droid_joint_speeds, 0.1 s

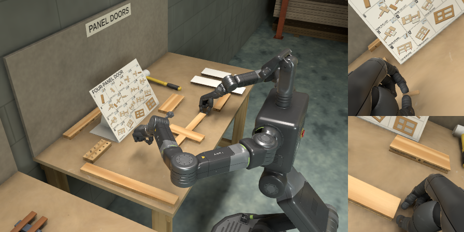R joints 63 75 -69 124 56 -52 65, 447 -256 19, 1 31 -95, 100 -6 0, 3, tips 15 33 125, 16 60 126, 6 43 74, -10 40 66, -22 39 59. L joints 96 53 -94 101 66 -51 48, 571 196 78, 7 -14 -99, -97 20 -9, 0, tips 17 -36 106, 19 -53 108, 6 -44 65, -10 -42 58, -22 -41 53. Torso joints 268. Base. Camera -106 1271 1100, 36 -74 -57, -89 -45 1

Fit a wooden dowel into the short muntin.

[0.00, 0.00, 0.00, 0.00, 0.00, 0.00, 0.00, 0.97, 0.000, 0.000, 0.000, 0.000, 0.000, 0.000, 0.000, 0.000, 0.000, 0.000, 0.000, 0.000, 0.000, 0.000, 0.000, -0.23, 0.28, 0.13, 0.41, 0.09, 0.22, 0.53, 1.00, 0.007, 0.017, -0.001, -0.005, -0.014, 0.010, 0.000, 0.000, 0.000, 0.000, 0.000, 0.000, 0.007, 0.000, 0.011, 0.000, 0.000, 0.000, 0.00]
